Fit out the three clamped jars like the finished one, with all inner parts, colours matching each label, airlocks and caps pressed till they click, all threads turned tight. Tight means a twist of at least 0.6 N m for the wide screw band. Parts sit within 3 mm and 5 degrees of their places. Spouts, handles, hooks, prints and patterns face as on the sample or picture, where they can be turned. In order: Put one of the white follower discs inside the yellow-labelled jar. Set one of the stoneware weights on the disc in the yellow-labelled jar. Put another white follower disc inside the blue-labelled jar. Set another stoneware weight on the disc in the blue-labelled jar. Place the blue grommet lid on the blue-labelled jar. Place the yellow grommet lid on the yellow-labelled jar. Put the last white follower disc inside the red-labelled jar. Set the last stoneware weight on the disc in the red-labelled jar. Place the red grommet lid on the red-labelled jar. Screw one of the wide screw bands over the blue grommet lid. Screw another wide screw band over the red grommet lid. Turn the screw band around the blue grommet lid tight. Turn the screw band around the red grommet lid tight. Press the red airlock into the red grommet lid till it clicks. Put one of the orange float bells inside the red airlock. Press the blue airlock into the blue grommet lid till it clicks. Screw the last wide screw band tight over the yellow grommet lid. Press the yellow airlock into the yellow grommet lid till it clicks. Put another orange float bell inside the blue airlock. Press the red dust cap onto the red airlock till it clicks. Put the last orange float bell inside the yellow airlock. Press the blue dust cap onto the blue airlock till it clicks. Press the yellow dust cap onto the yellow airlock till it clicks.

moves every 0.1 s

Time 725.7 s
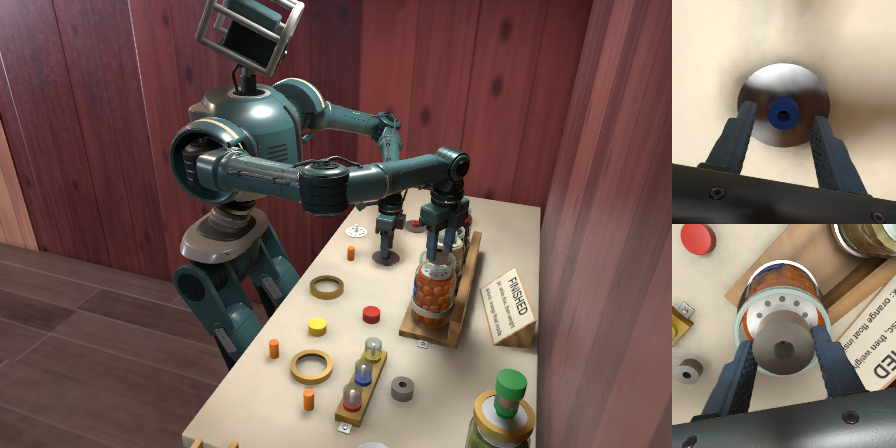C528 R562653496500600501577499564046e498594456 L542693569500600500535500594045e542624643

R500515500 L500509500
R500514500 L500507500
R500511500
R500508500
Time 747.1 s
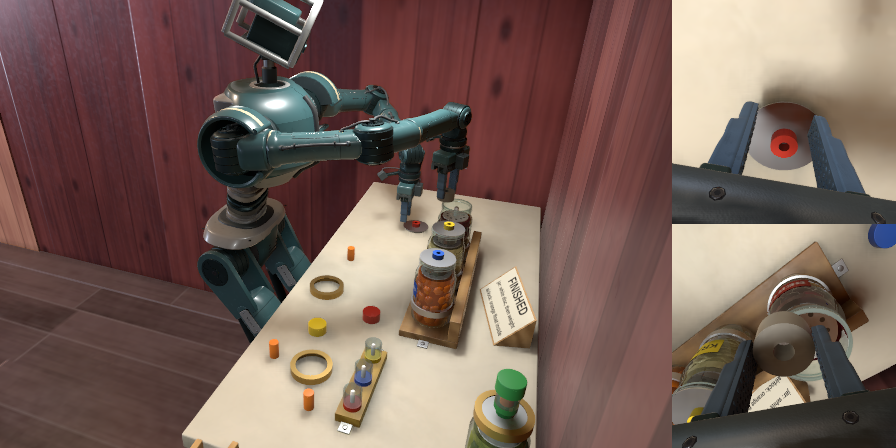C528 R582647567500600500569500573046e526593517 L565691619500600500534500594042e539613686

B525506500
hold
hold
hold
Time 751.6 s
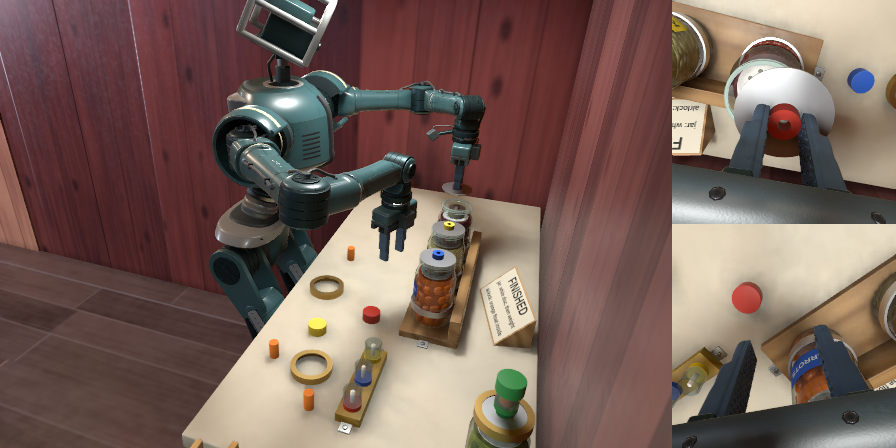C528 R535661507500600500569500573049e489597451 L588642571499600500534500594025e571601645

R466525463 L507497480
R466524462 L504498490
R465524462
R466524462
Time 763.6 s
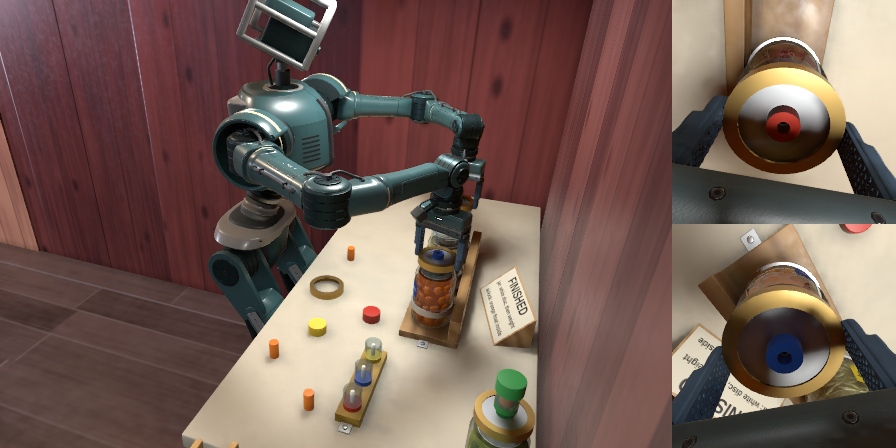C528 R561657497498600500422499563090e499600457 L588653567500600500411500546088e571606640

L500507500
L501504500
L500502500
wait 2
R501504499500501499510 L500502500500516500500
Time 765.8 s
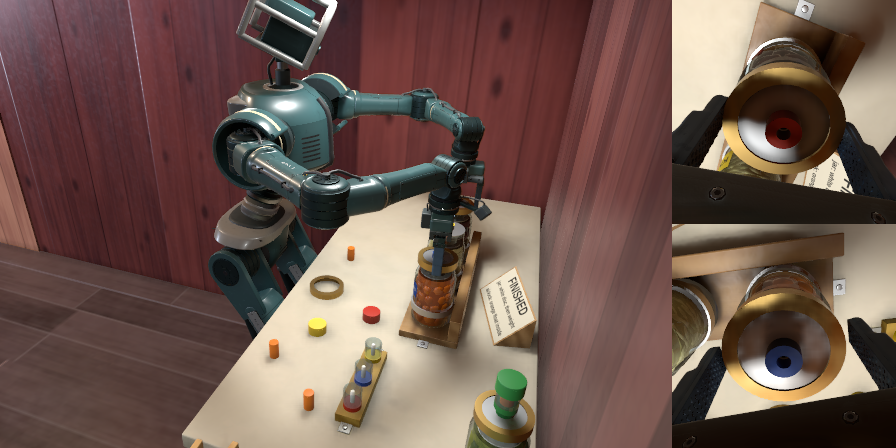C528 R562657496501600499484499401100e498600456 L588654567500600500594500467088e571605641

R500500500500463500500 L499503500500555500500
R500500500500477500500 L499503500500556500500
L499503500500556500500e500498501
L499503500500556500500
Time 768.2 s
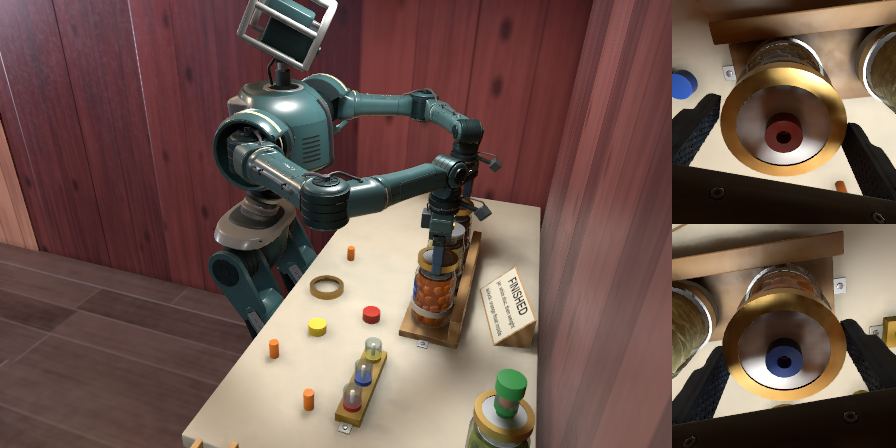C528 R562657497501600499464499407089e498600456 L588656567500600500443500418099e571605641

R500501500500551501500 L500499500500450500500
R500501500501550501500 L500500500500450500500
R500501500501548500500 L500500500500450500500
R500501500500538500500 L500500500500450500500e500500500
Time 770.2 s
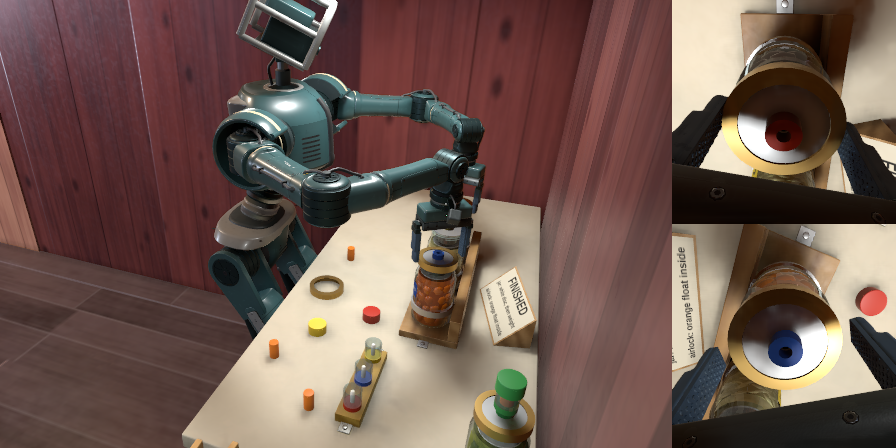C528 R562653496500600499403500477103e499599456 L588655567500600500581500441088e571606641

R495480493 L500500500500545500500
R487484483e482489490 L500500500500547500500
R479490472e472493485 L500501500500548500500
R472498464 L500501500500548500500
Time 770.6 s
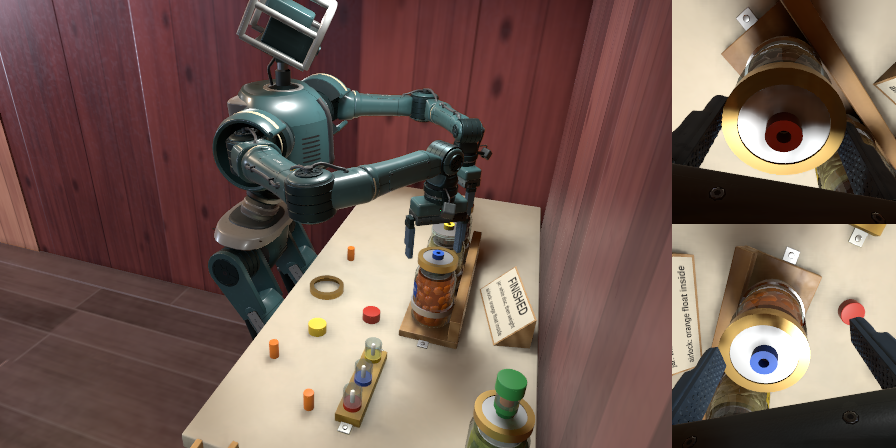C528 R555647487500600499403500477103e492595452 L588655567500600500524500403088e571605641

R469505459 L500501500500546500500
R469512458 L500501500500536500500
R469518458 L500501500500524500500e500497500
R470522460 L500501500500514500500
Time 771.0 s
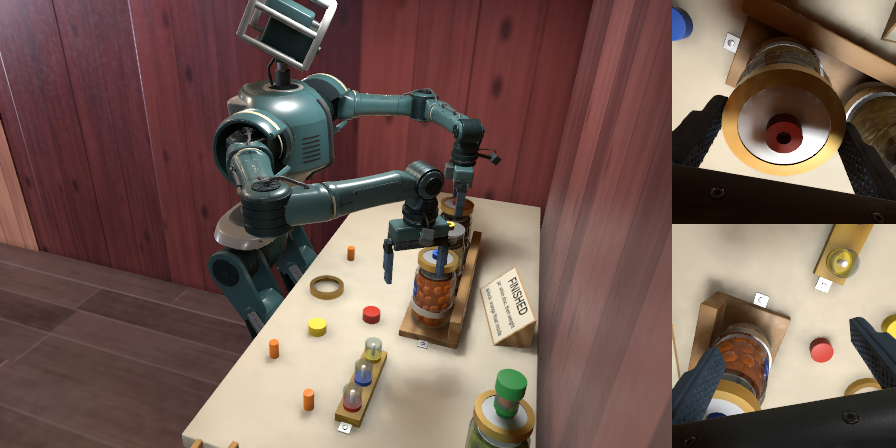C528 R542653469500600499403500477103e474598445 L588655567500600500484500401089e571605641

R471525461500500500500
R471526462
R471527461
R471527461
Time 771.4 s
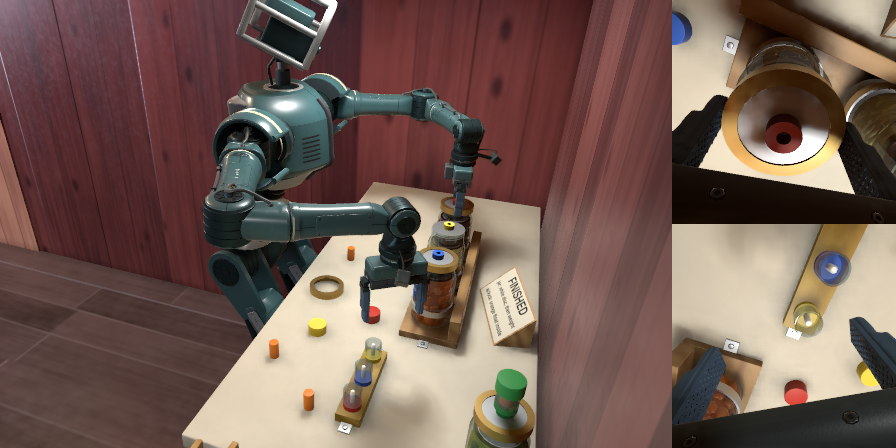C528 R530664453500600499403500476103e458602443 L588655567500600500482500402089e571605641

R471526462
R471526462
R472526462
R474524465
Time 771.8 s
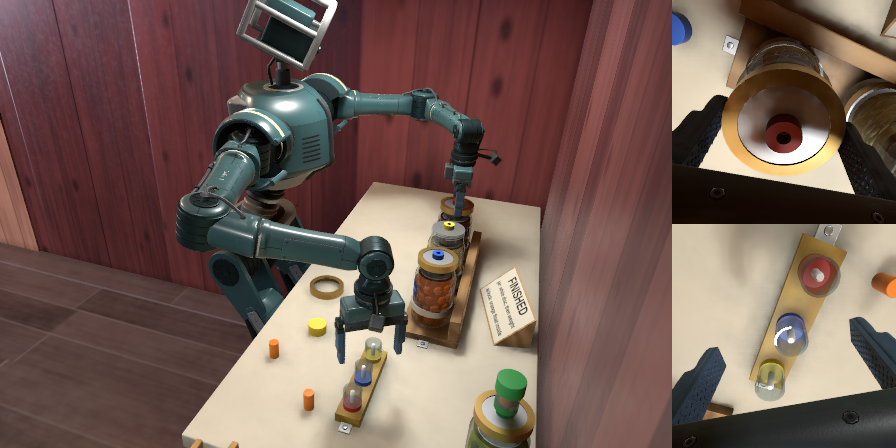C528 R518675436500600499403500476103e446604443 L588655567500600500482500402089e571605641

R477521470
R483516477
R489510484
R495505492
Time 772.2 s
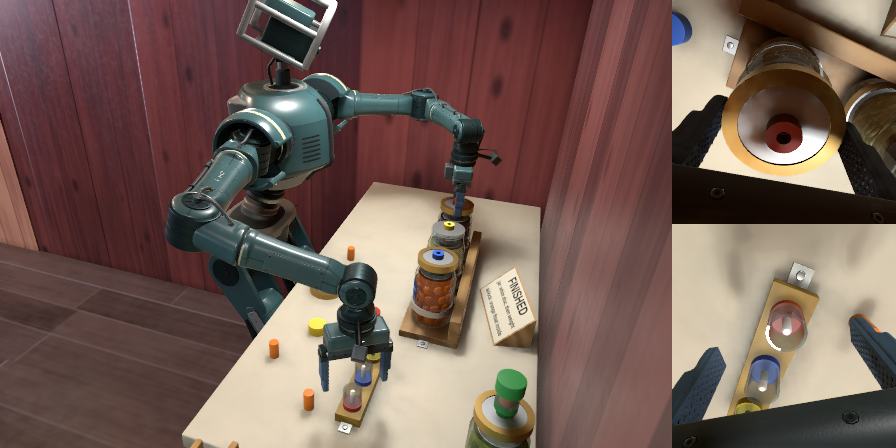C528 R511681427500600499403500476103e442605444 L588655567500600500482500402089e571605641

hold
hold
hold
R500508501501500500460
R500517501501500500460
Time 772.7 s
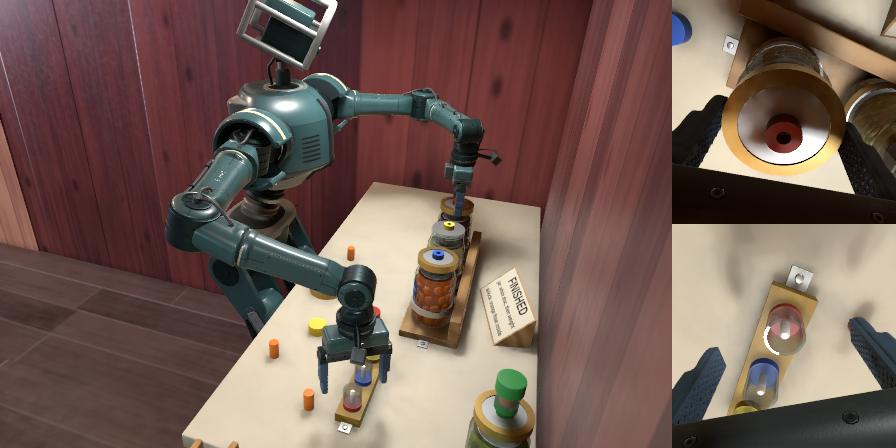C528 R511683427500600500403500476100e442605444 L588655567500600500482500402089e571605641

R500522501500500500460
R500520501500500500463
R500514500
R500509500
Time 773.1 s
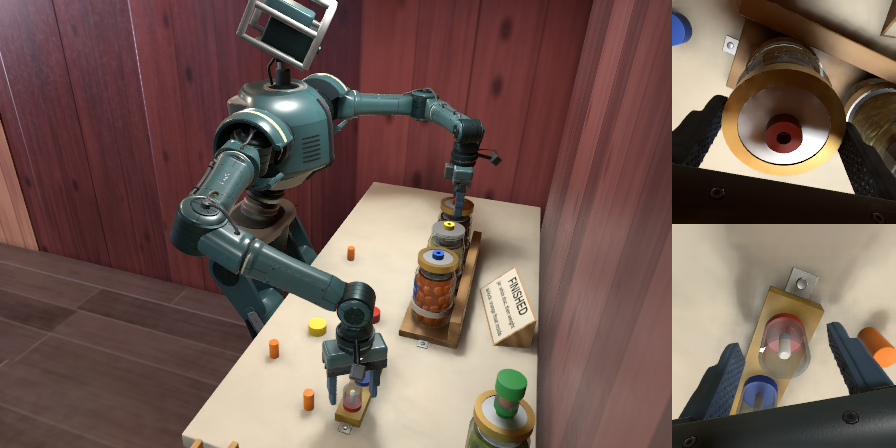C528 R511691428500600500403500476064e444607444 L588655567500600500482500402089e571605641

R500504500
hold
hold
R500500500500500500472 L499500500500505500513
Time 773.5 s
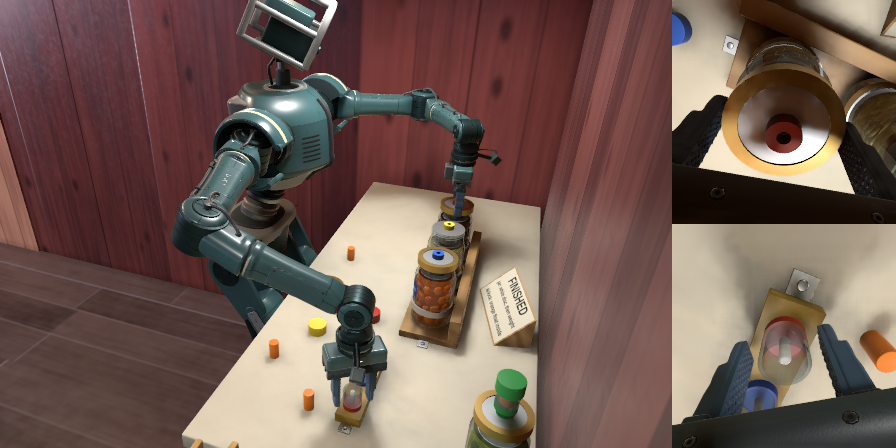C528 R511692427500600500403500476054e445607444 L588655567500600500482500402089e571605641

hold
hold
hold
L501496500
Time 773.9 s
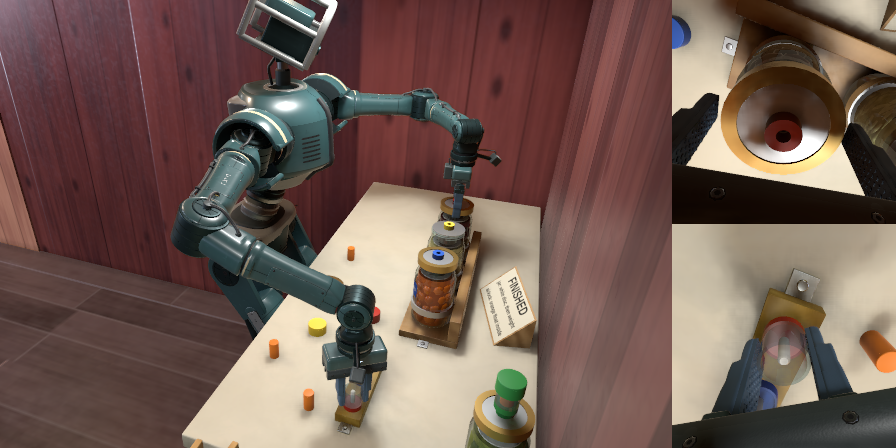C528 R511692427500600500403500476035e445607444 L588655567500600500478500403102e571605641

R500498500 L501491500500500500500
R500492500 L500486500
R500483501 L499483500500498500500
R502473504 L496485500500492500500
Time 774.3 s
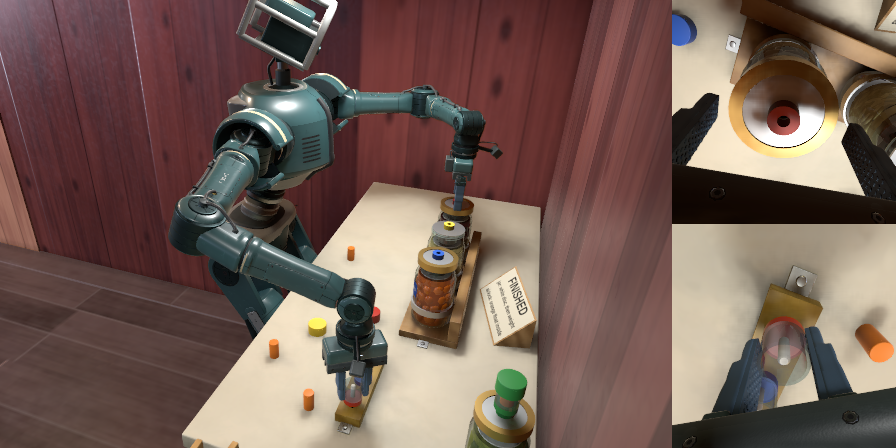C528 R511687428500600500403500476035e443606444 L588649567500600500480500402102e571602640

R506464509 L491488501500486500500
R511461520 L484493501500482500500
R517461530500500500500 L478497501500481500500
R521467536e511494497 L472499502500481500500
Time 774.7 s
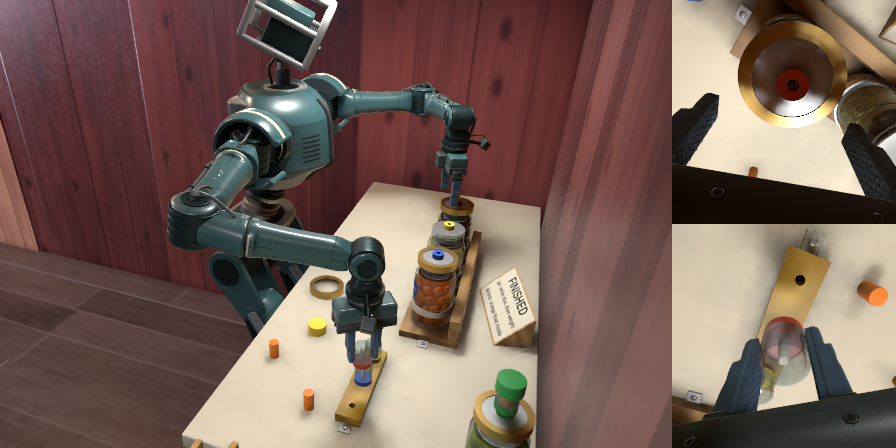C528 R517671437500600500403500477035e442604444 L580647567500600500506500400102e571601642

R523472540e518495496 L467500502500480500500
R524474543e522495497 L464502502500480501500e501500502
R524476543e526496497 L463506502500481501500
R525476543e530495499 L464509502500481500500
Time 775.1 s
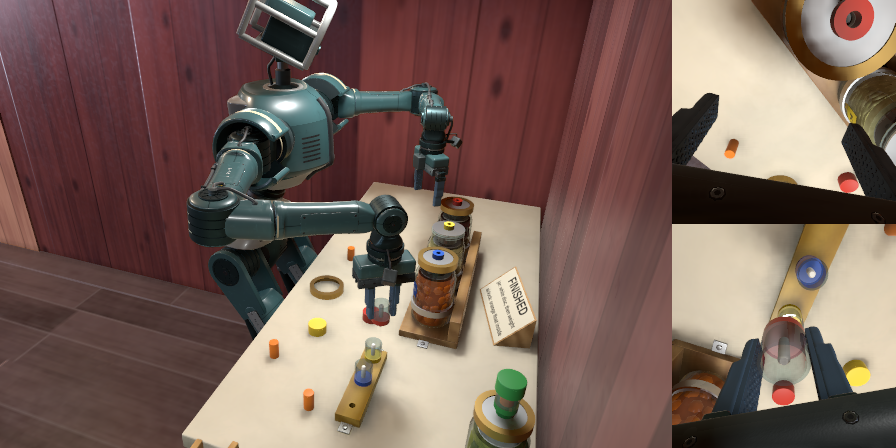C528 R527660456500600500403500477035e451602443 L565648568500600500534500406102e571601643

R525476543e534494500 L465514502501480501500
R525476543 L468518501500480501500
R525476543 L470522501500480501500
R525476543 L470523502500480500500
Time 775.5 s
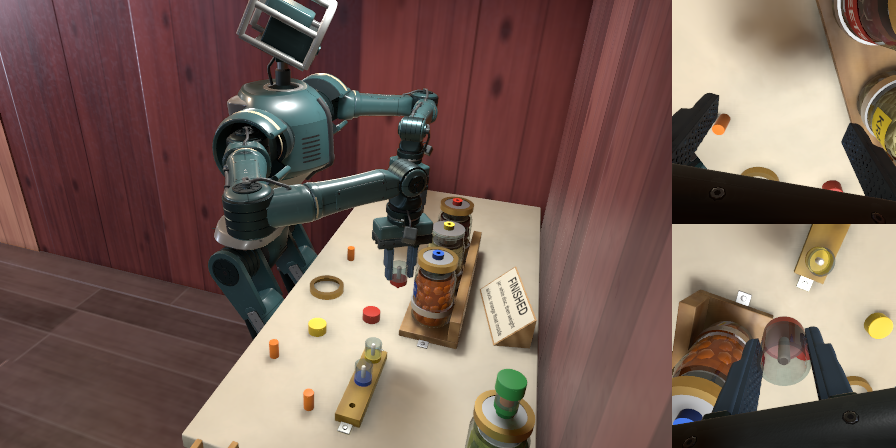C528 R537649474500600500403500477035e466599444 L551657568500600500560500420102e571605641

R525477544 L471523502500480500500
R525480544 L472524502500481501500
R526483545e544487515 L472524501500481501500e500513489
R526488546 L471524501500480500500
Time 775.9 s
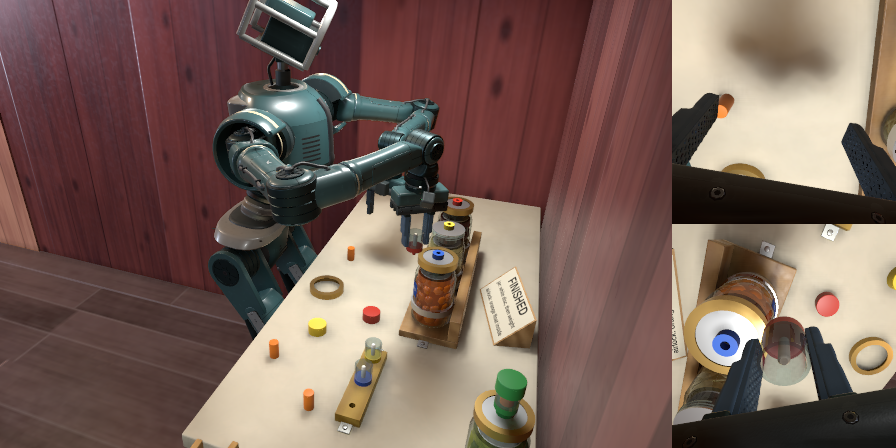C528 R548641494500600499403500477035e485595449 L539667569500600500580500440102e571611638

R527491547 L471524502500480500500
R527495548 L472524502500481501500
R528497548 L472523502501481501500
R528499548 L473522502501480500500
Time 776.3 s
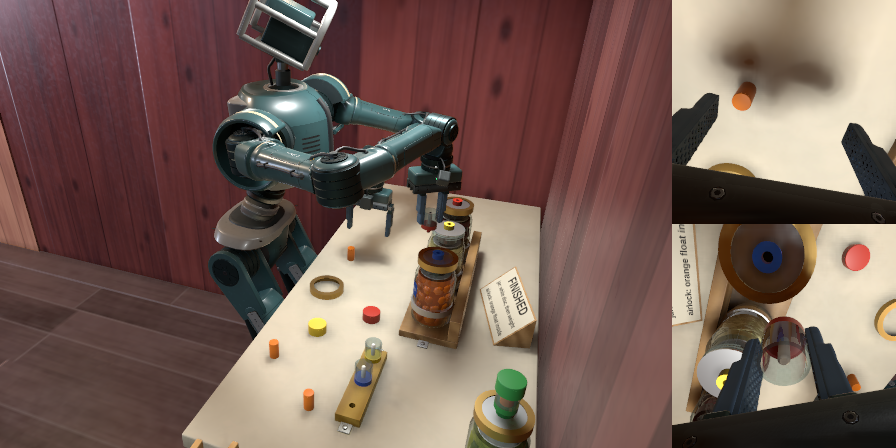C528 R559639514500600499403500477035e503592461 L527677569500600500594500466102e570620632

R528499548 L475521501500480500500
R527499548 L479518501500480500500
R527499548 L482515501500481500500
R528500548501500500500 L487511501500484500500
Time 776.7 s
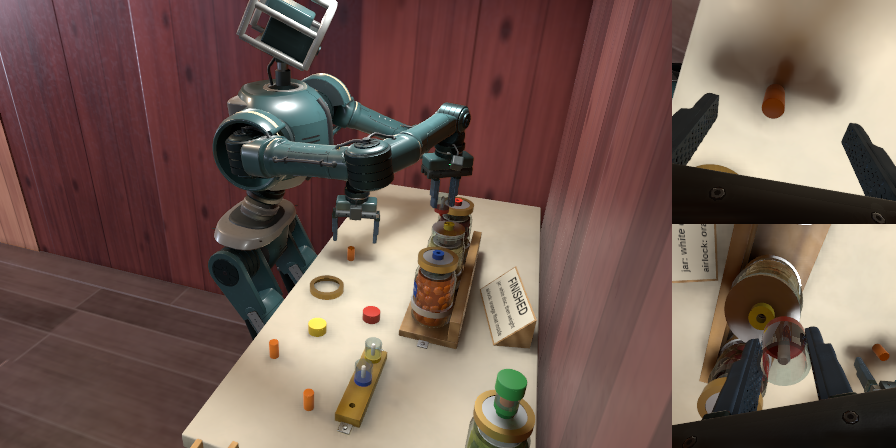C528 R570639535500600499403500477035e519591477 L519685569500600500600500494102e567629627

R528500548 L491507501500487500500
R527499547 L496503500500493500500
R527499547
R525499543 L500500500
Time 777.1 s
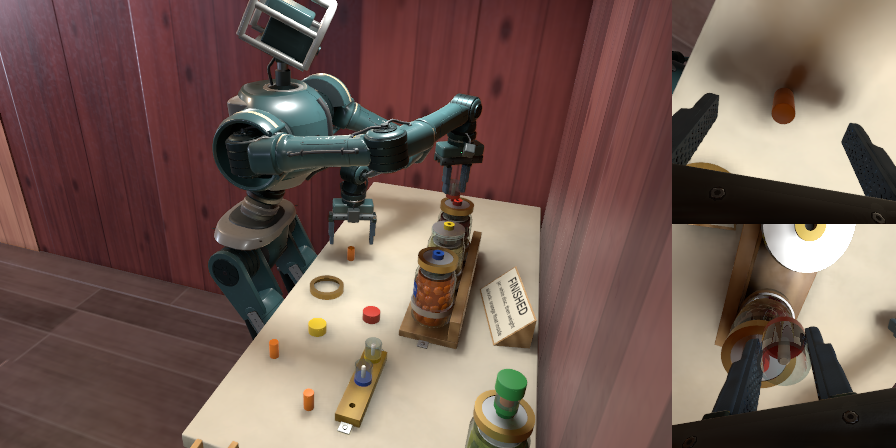C528 R582639556499600500403499477035e529590499 L517686569500600500600500502102e566632626

R522500538
R517499529
R512499519
R507500509
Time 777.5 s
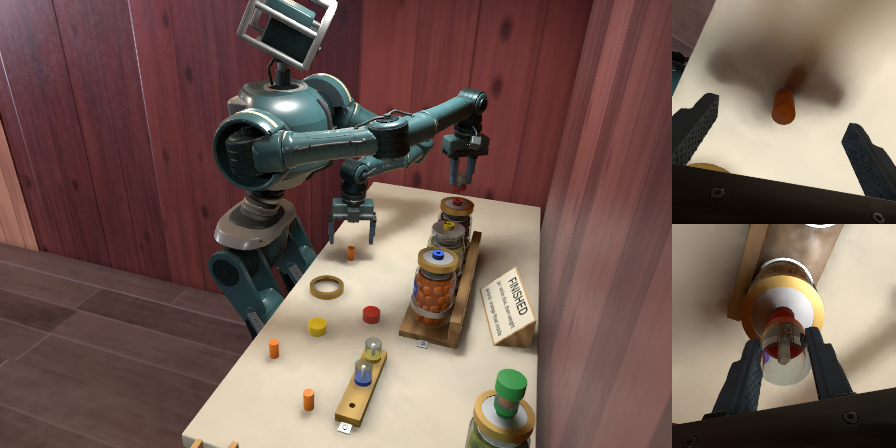C528 R588638567500600500403500477035e532590516 L517686569500600500600500502102e566632626

hold
R500500499
hold
R500501500 L500501500500500500460
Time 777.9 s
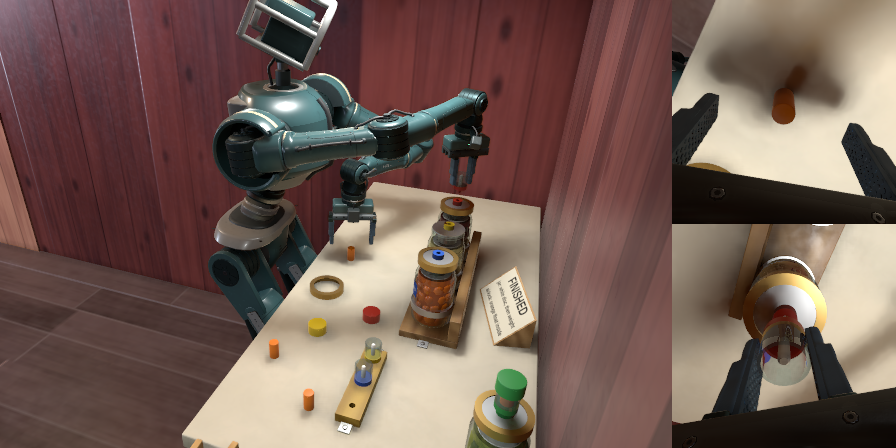C528 R588638567500600500403500477035e532590517 L517686569500600500600500502102e566632626

R500509500 L500508498500500500460
R500518500 L500514497500500500460
R500519500 L500513498500500500460
R500516499 L500509500500500500460
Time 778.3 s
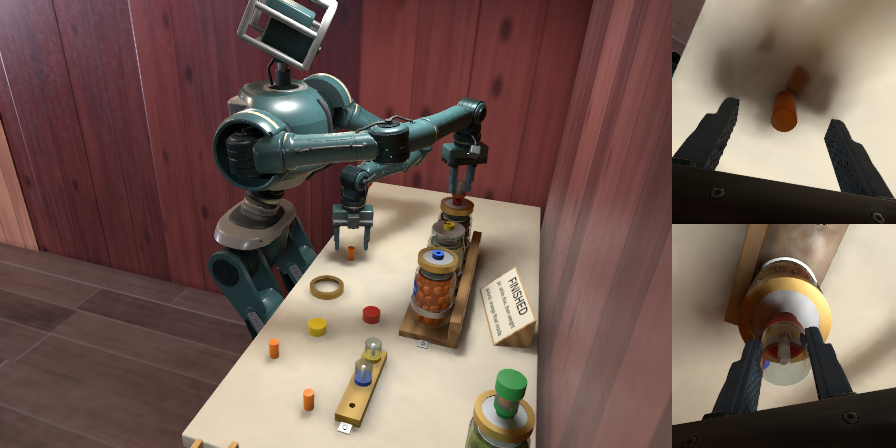C528 R588645567500600500403500477035e532593517 L517691568500600500600500502067e565634626

R500512500 L500504500500500500466
R500509500
R500505500
hold
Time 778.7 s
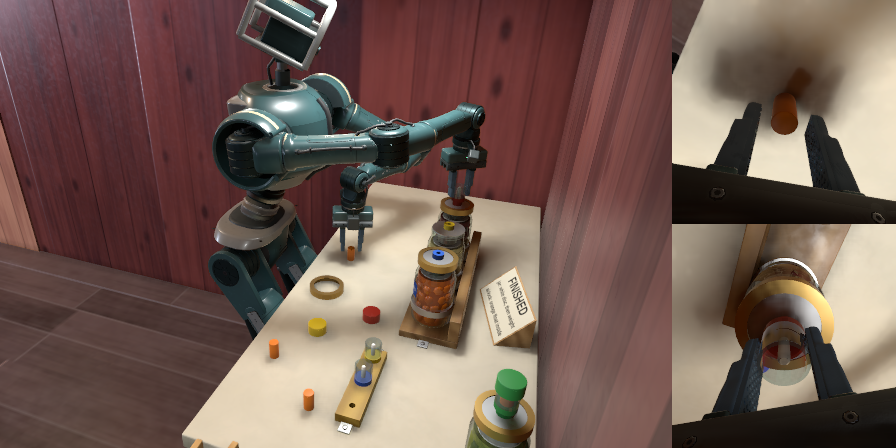C528 R588647567500600500403500477035e532595516 L517691568500600500600500502037e565635626

R500503499500500501500
hold
hold
R500508500
R500513500
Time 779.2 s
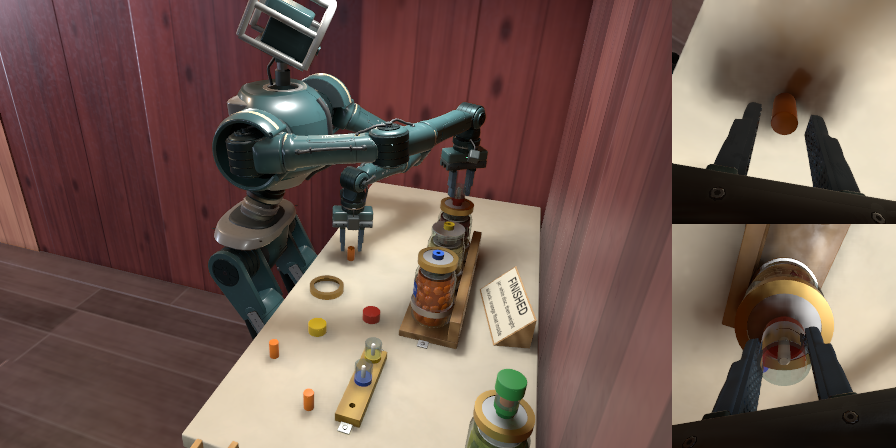C528 R588647567500600500403500477035e532595517 L517691568500600500600500502037e565635626

hold
hold
R500516500
R500518499500500502500
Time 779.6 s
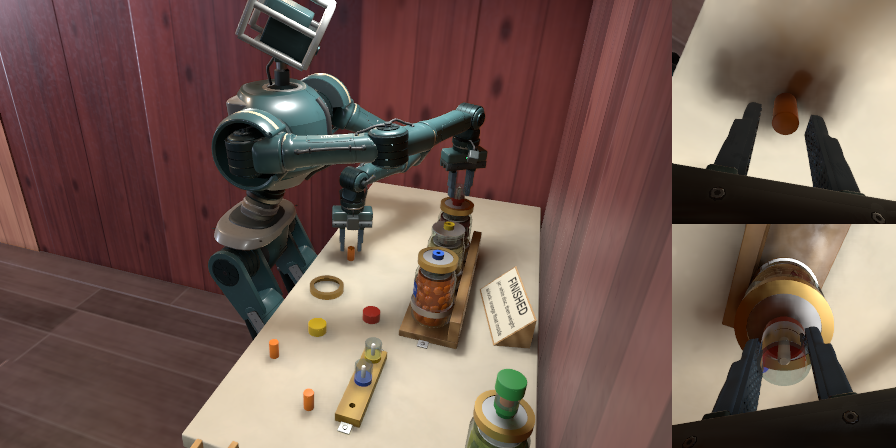C528 R588647567500600500403500477035e532595517 L517691568501600500600499502037e565635626

hold
hold
R501507499
R501499499500500500500
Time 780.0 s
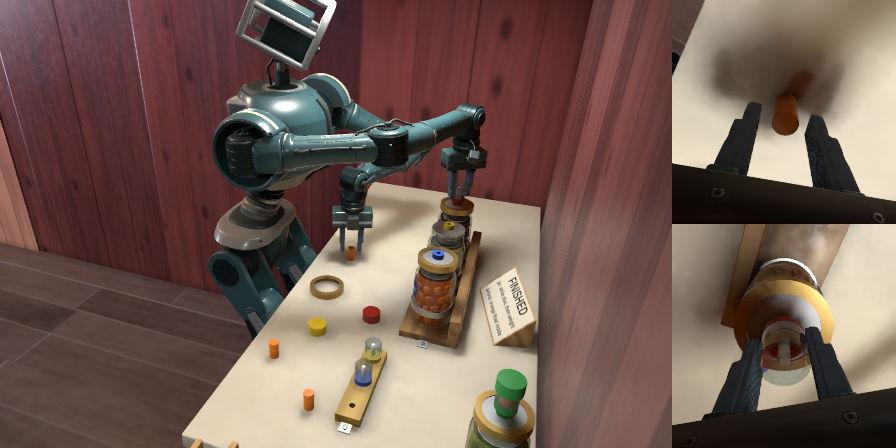C528 R588648567500600500403500477035e532595517 L517691568500600500600500502037e565635626

R501498499500500500500
R501497499
hold
hold
R501497499500500500519 L500500500500499500480
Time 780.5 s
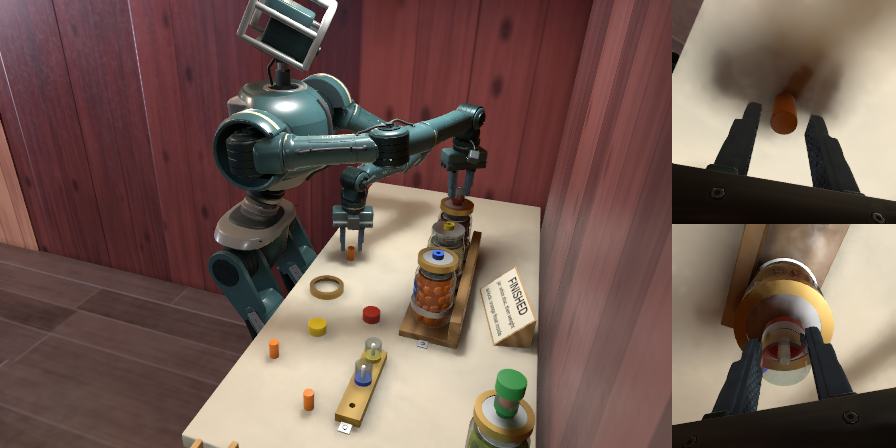C528 R588648567500600500403500477035e532595516 L517691568500600500600500502037e565635626

L500500500500498500500
R500498500
L500501500
hold
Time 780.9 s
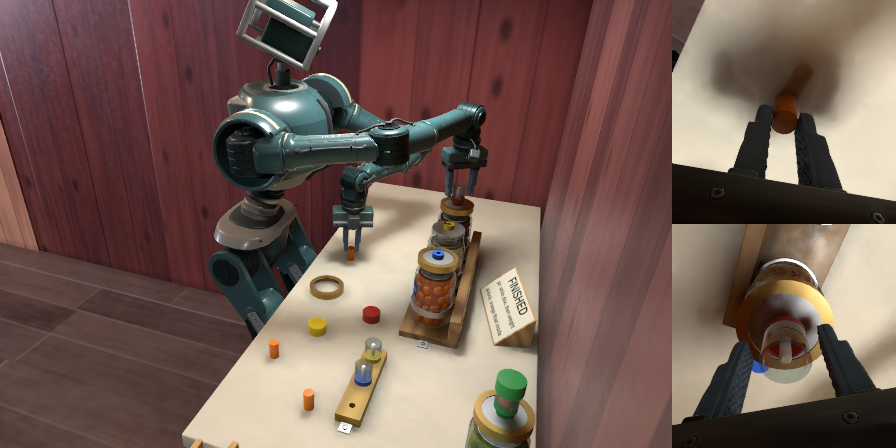C528 R588647567500600500403500477054e532594517 L517691568500600500600500504020e565635626

R500499500
R500493500
R500485500 L500499500
R499479498 L500493500
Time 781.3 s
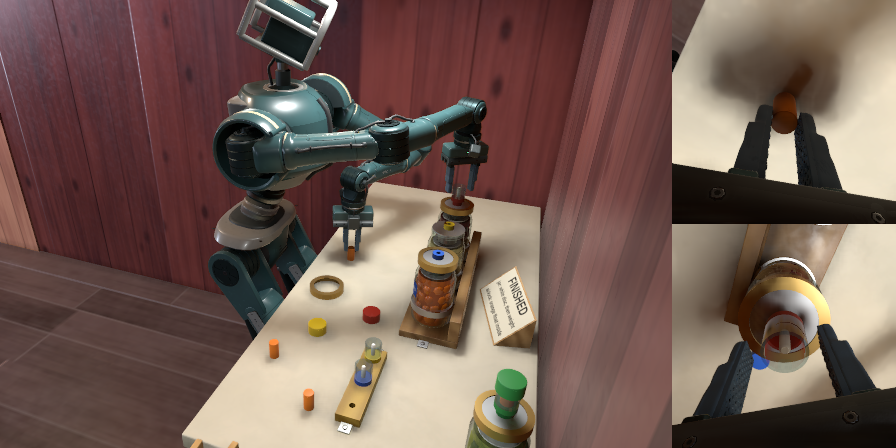C528 R588643567500600500403500477054e532593517 L517691568500600500600500504020e565635626

R497477495 L502484500500499500500
R491483485 L511475499500494500500
R485490474 L520469499500488500500
R478496463 L530465498500485500500
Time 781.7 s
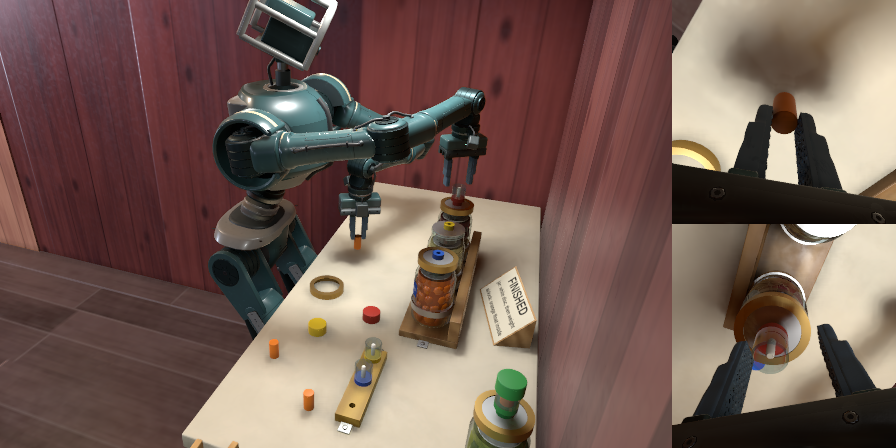C528 R583636559500600500403500477054e531589509 L523679568500600500599500516020e567630628

R474500456 L537463498500484500500
R472504452 L541462498500484500500e508471519
R472507452 L541462498500484500500
R471509452 L542461498500483500500
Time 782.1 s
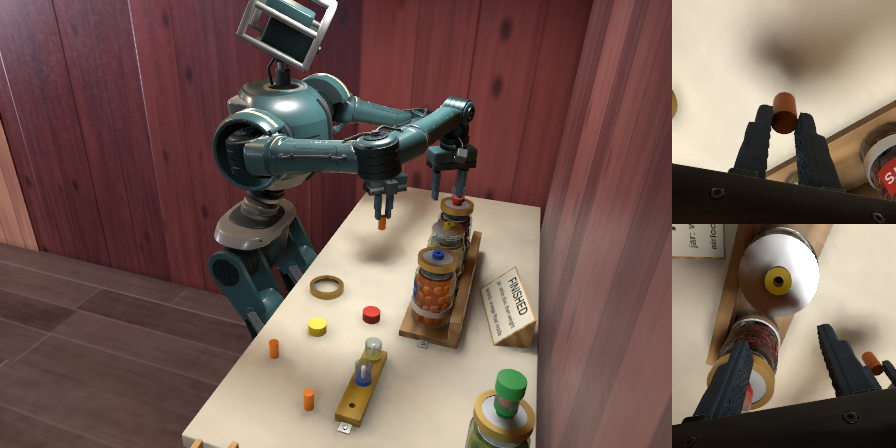C528 R572638539500600500403500477054e523589485 L540663568500600500592500539020e570619636

R471509453 L542462498501483500500
R472509452 L542462498501484500500
R472509452 L542462498500484499500e502471506
R472509453 L541462498500484499500e502465507
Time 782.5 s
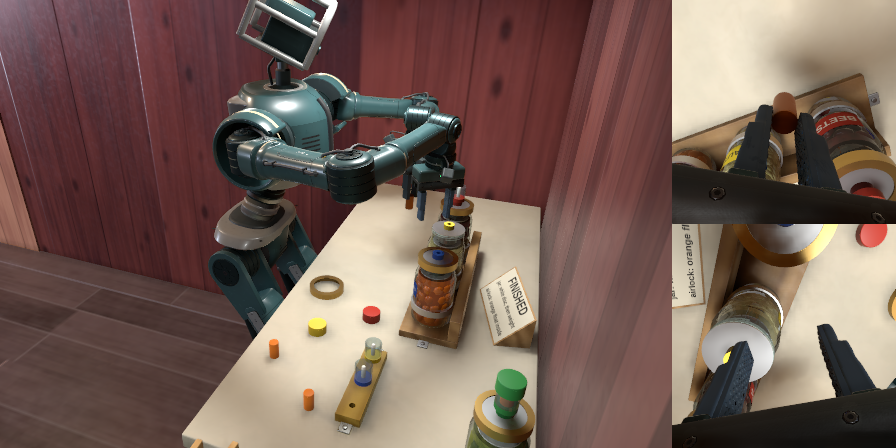C528 R560641518500600500403500477054e510592466 L558646568500600500580500560020e571608640

R471509452 L542461498500483499500e501468504
R472509452499500500500 L543463498500483500500e499467503
R472509452 L544465498500484500500e499471498
R472511453 L542473499501484499500e498477497
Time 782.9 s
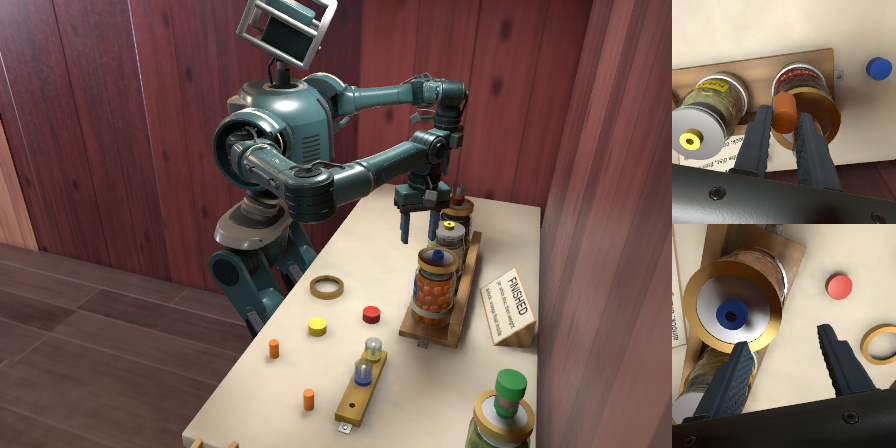C528 R548645498500600500403500477054e492595452 L576630567499600500563501577020e571594641

R473512454 L539480499501484499500e498478494
R473518455 L531491499500486499500e499487495
R475521457 L522499499499490499500e500495497
R475527459 L512503500500494500500
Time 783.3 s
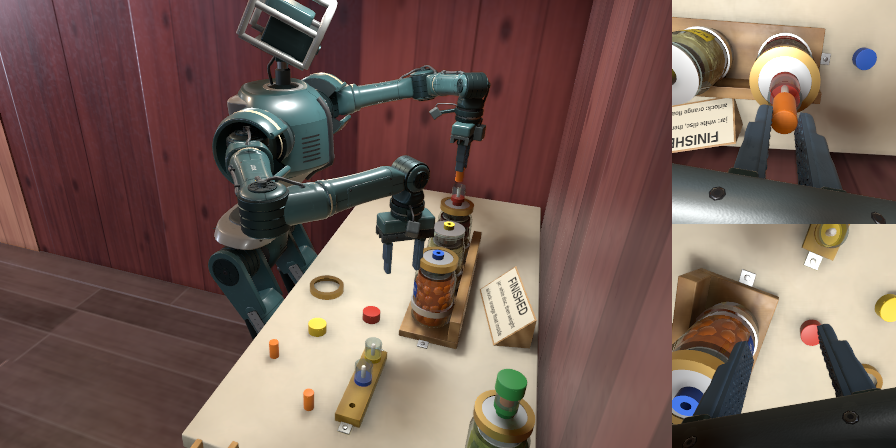C528 R537653478500600500403500477054e472599445 L588627567500600500548500588020e571589639

R476530460 L504501500500498500500
R477531460
R477531460
R477532460
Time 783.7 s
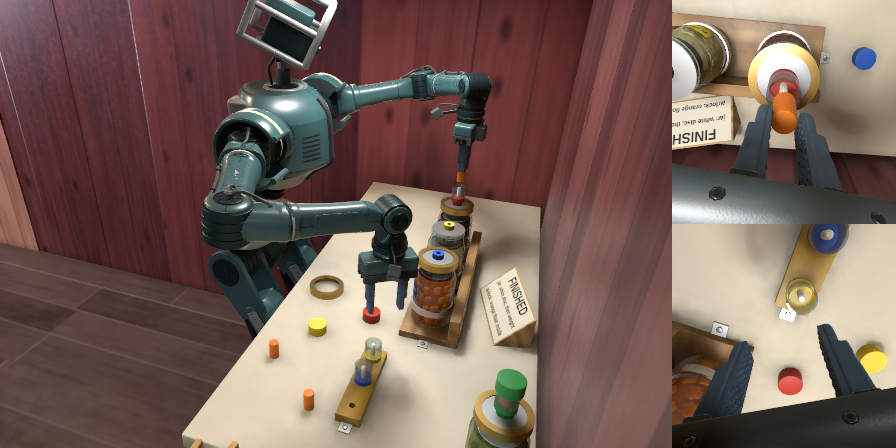C528 R527667461500600500403500476054e457603443 L588627567500600500548500588020e571589639

R477532461
R479529465
R482526469
R486520476
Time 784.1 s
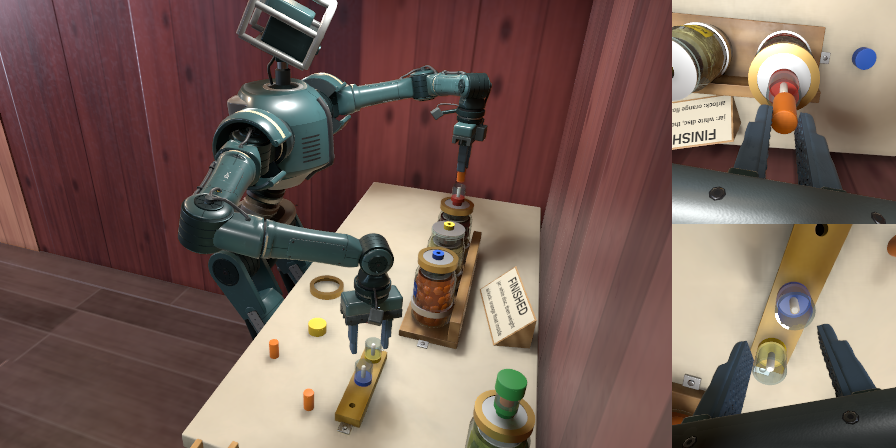C528 R519679447499600500403499476054e447605443 L588627567500600500548500588020e571589639

R491513484
R496506493
R499502498
hold
R500500500
R500501500 L500501500
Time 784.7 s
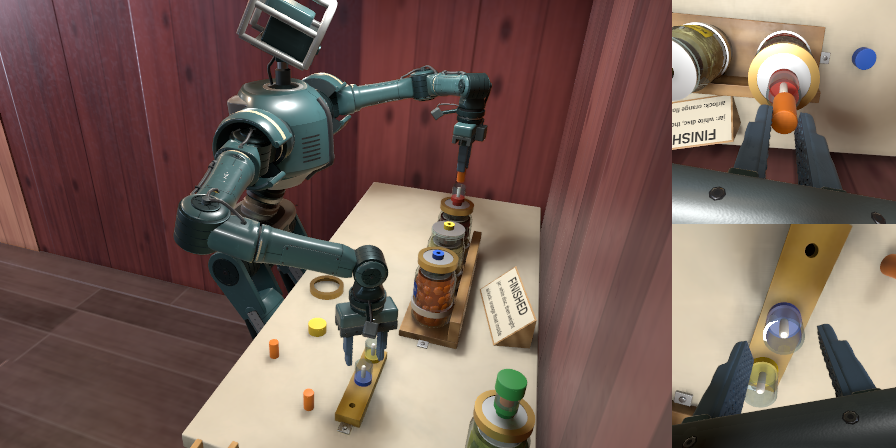C528 R517681444500600500403500476054e445605444 L588627567500600500548500588020e571589639

R500508500 L500505500
R500517501 L500511500
R500521501 L500515499
R501520500500500499500 L500517500
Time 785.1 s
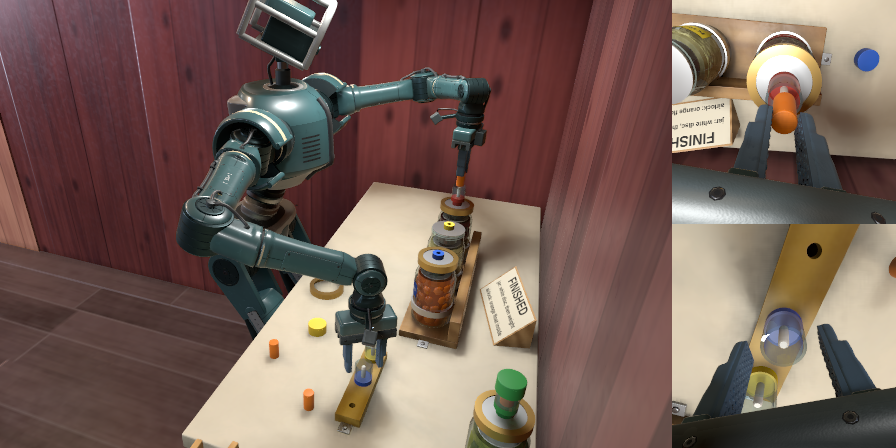C528 R517687444499600500403499476054e447607444 L588631567500600500548500588020e571591639

R501515500 L499518500
R500509500 L499518500
L500513500
R500501500 L500507500
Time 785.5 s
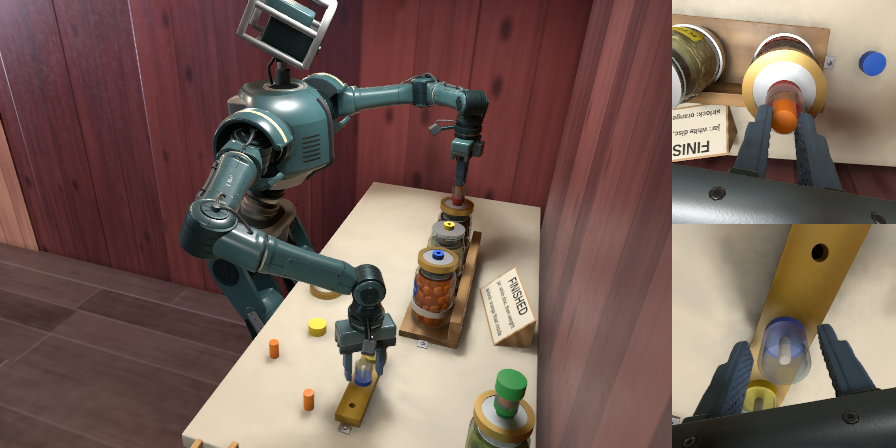C528 R517692444500600500403500477054e448608444 L588638567500600500547500588020e571594640

L500503500
hold
hold
R500500500500500500472 L500500500500499500540
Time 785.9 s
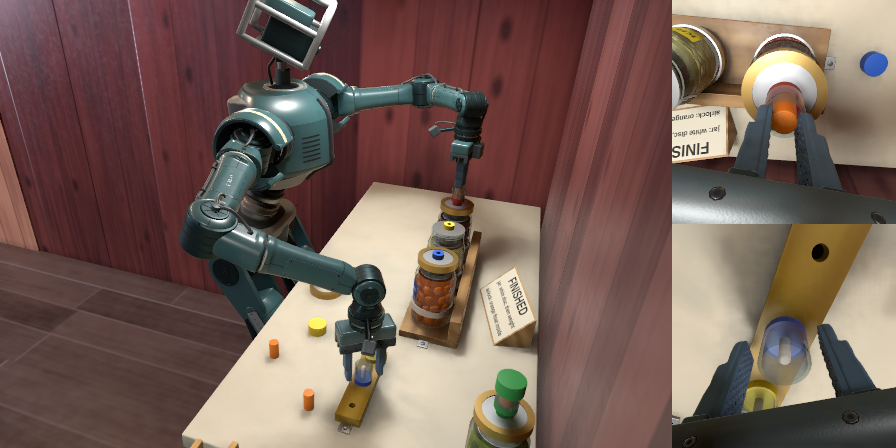C528 R518692444500600500403500477054e448608444 L588639567500600500547500588020e571594640

L500500500500499500540
L500500500500499500540
L500498500500500500540
L500492500500500500540
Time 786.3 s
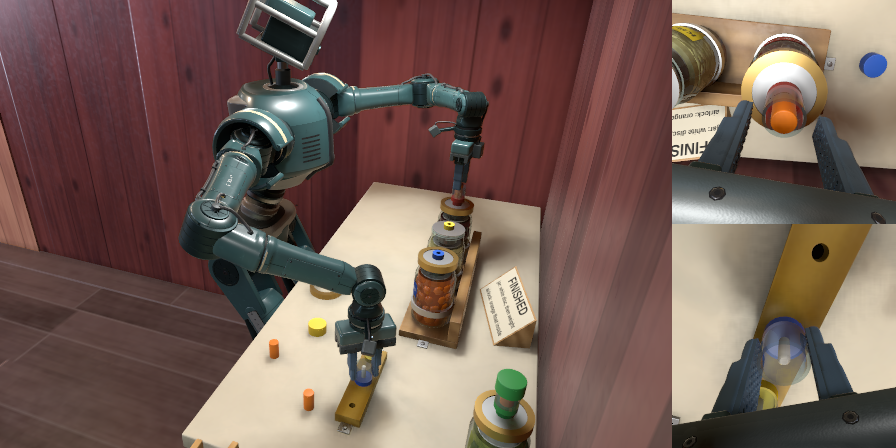C528 R518692444500600500403500477035e448608444 L588638567500600500547500588055e571594640

R500499500 L497486499500500500540
R500492500 L487487496500498500540
R500483501 L475492493500496500539
R503473503 L463503489500495500500e500495494
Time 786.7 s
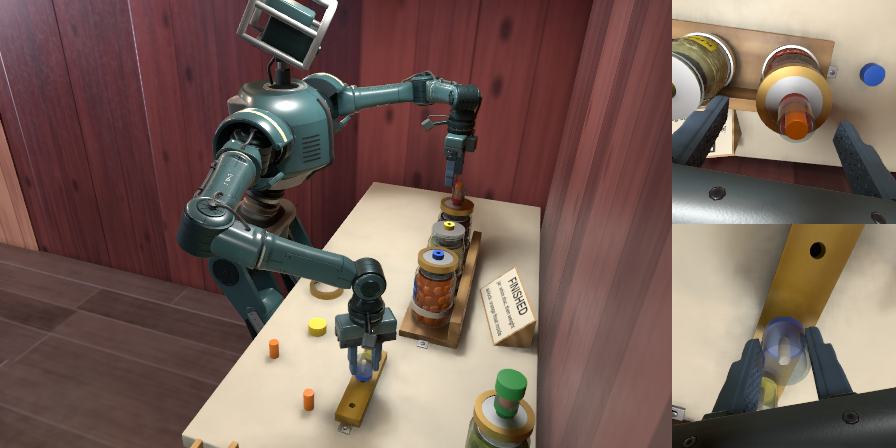C528 R518687444501600500403500477035e447607444 L581634565500600500543500590091e571592639

R507465507e500491499 L455514487500495500500e501501491
R514460515 L455526488500494500500e502509489
R521459521 L458535489500494501500e502514487
R527462527 L460541489500494501500
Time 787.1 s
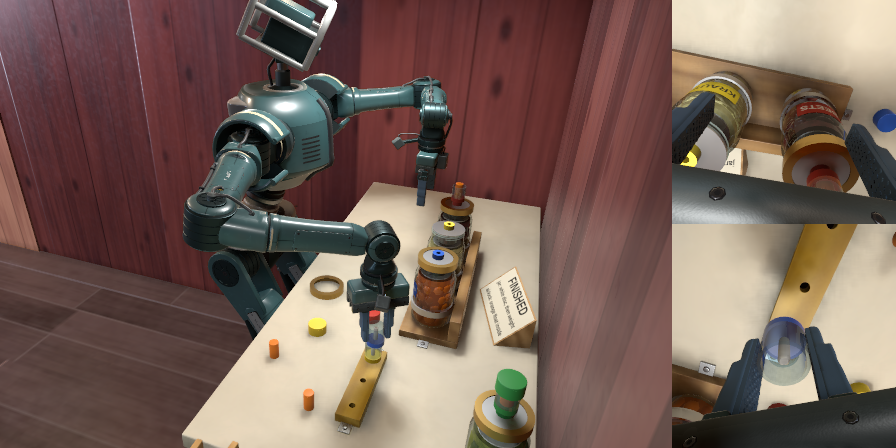C528 R525670451501600499403501477035e449604443 L562646559500600500535500594107e572595635

R529466529 L462542489500494501500
R531467531e535490500 L462541489500494500500
R531469532e539488502 L462541490500494500500
R532469532 L462541489500494500500
